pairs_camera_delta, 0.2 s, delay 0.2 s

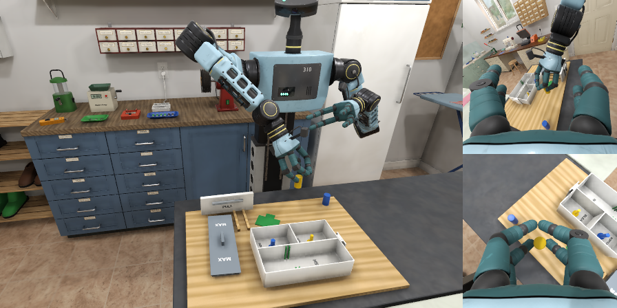R 218 62 820, 52 86 0, -58 35 -74, 0, tips 19 -11 128, 19 5 127, -19 16 131, -19 -17 131. L 304 -107 853, -80 39 -45, -50 -2 87, 112, tips 19 66 131, 19 -66 131, -19 -66 131, -19 66 131. Base. Camera 571, 0 -89 -45

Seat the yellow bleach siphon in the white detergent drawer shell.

R: position x=+1 y=-32 z=-17 rotation rx=+0.1 ry=+0.0 rz=+0.0 grip=-1 thumb thumb_x=+0 thumb_y=+0 thumb_z=+0 index index_x=+0 index_y=+0 index_z=-1 middle middle_x=+0 middle_y=-12 middle_z=-4 ring ring_x=+0 ring_y=+12 ring_z=-4 | L: position x=+1 y=+0 z=+0 | base forward=+0 left=+0 turn_left=+0.0
